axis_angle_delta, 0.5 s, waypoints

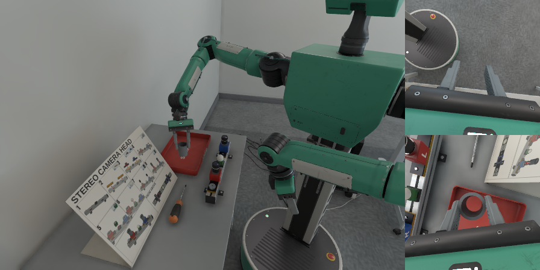R 411 -469 142, 26 35 -90, 81 -59 1, 44. L 422 55 185, -19 37 -91, 89 46 0, 45. Base. Camera 964 186 744, -61 -58 -54, -69 73 -1

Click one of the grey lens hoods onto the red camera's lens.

right position: -1.2 18.4 7.4; rotation: 0.02 0.01 1.00 19.1; gripper: 3.4
left position: 0.0 0.0 0.0
base: 0.0 0.0 0.0
